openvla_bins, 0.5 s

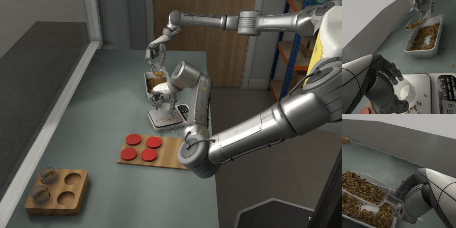R -68 -234 1573, 4 97 23, -99 6 -9, 15, tips 16 35 134, 25 66 135, 7 66 135, -11 47 60. L -27 -25 1341, -1 79 61, 82 35 -45, 46, tips 13 -18 134, 26 -81 136, 7 -80 136, -12 -46 60. Base. Camera 863, 0 -79 -61

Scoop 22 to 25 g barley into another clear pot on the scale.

130 128 109 89 131 124 1 128 128 128 128 128 128 128 128 128 128 128 128 128 128 128 128 128 128 76 128 128 128 128 128 128 128 128 128 128 128 128 128 128 128
